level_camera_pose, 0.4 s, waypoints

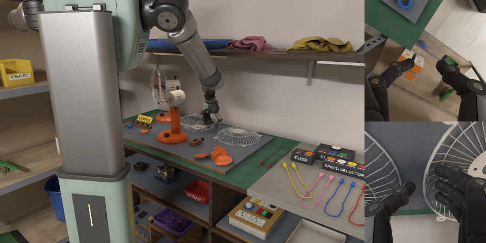R 169 531 1539, 14 98 16, -76 0 65, 28, tips 0 -24 145, 23 22 146, 0 22 147, -23 22 147. L -517 322 1551, 2 100 8, -19 8 -98, 31, tips 0 25 145, 23 -100 132, 0 -24 146, -23 -103 129. Base. Camera 1369, -1 31 95, 100 2 0
R542633635514598516424500565028t500500500i500500500m500500500r500500500 L371581638502600508481508402031t500500500i500500500m500500500r500500500 B500500500

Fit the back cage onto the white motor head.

R542633635514598516424500565018t500505500i500495500m500495500r500495500 L371580638502600508481508402031i500497497m500499500
